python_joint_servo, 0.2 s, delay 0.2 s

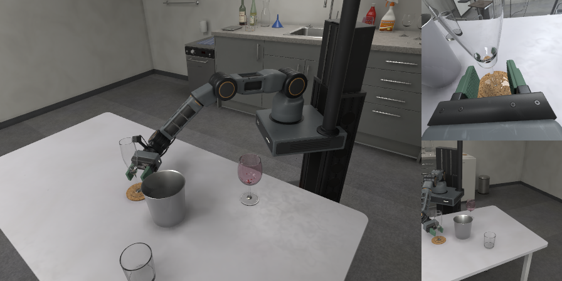R joints -13 76 53 105 52 50, 720 300 820, 43 88 -23, 90 -44 0, 52. Torso joints 444. Camera 501 1118 1433, -6 -85 -52, -99 11 -6
arm.servo_j([-0.228, 1.330, 0.924, 1.841, 0.904, 0.870])
arm.gripper.move(0.052)
torso.move(0.444)

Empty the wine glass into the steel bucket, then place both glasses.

arm.servo_j([-0.145, 1.154, 1.222, 1.860, 0.993, 0.746])
arm.gripper.move(0.094)
